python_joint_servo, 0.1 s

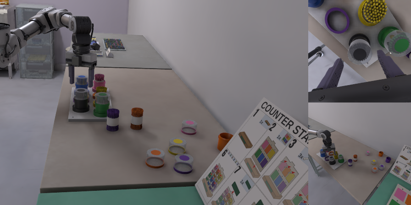R joints -54 104 73 134 68 92 48, 552 -90 129, 0 0 -100, 77 -64 0, 72. Torso joints 545. Base. Camera 327 -1337 544, 37 86 -36, 93 -37 8
arm.servo_j([-0.947, 1.818, 1.266, 2.332, 1.183, 1.610, 0.839])
arm.gripper.move(0.072)
torso.move(0.545)
base.move(0.000, 0.000, 0.000)

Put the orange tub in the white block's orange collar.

arm.servo_j([-0.942, 1.818, 1.271, 2.330, 1.185, 1.609, 0.837])
base.move(0.003, -0.006, 0.000)
